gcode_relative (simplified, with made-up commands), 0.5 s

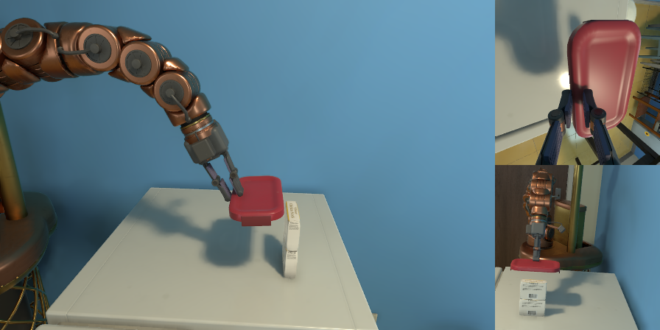R 468 578 1091, 27 36 -89, 54 71 45, 14. Camera 970 270 1359, -77 53 -34, 56 83 2

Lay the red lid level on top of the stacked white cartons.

G91 G1 X29.7 Y37.2 Z-0.5 A-2.8 B2.0 C-0.1 S10.3
